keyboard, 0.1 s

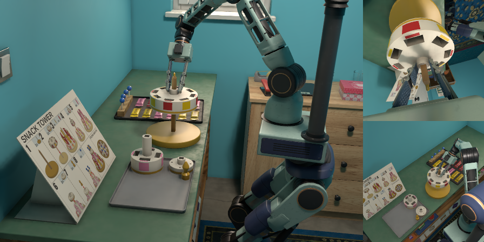R -16 537 1639, -14 79 -60, 97 0 -22, 36. Base. Camera 1518, 1 39 92, 100 -2 0

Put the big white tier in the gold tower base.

> f19 x9
